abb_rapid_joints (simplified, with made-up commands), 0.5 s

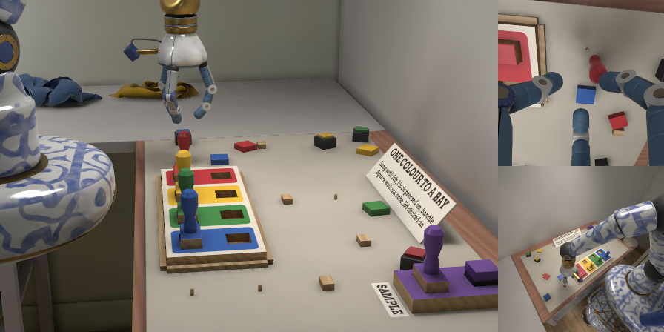R joints -55 28 -9 111 7 42 -23, 347 321 123, -1 0 -100, 42 91 0, 40, tips 0 -28 146, 25 14 146, -24 14 147. Torso joints 529. Base. Camera 296 -1082 507, 12 94 -33, 99 -12 0
MoveAbsJ [-55.3,27.8,-8.9,110.5,6.6,42.4,-22.6], v10, fine, tool0;
g_MoveTo 40.4;
Set_thumb [0.0,-28.4,146.5];
Set_index [24.6,14.0,146.3];
Set_middle [-24.2,13.9,146.8];
Set_torso [529.3];
Set_base [0.0,0.0,0.0];

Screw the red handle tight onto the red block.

MoveAbsJ [-52.9,31.9,-3.8,107.2,3.4,40.7,-36.2], v80, fine, tool0;
g_MoveTo 40.3;
Set_thumb [0.0,-27.8,146.6];
Set_index [24.7,14.0,146.2];
Set_middle [-24.1,13.9,146.9];
Set_base [0.0,0.1,0.0];
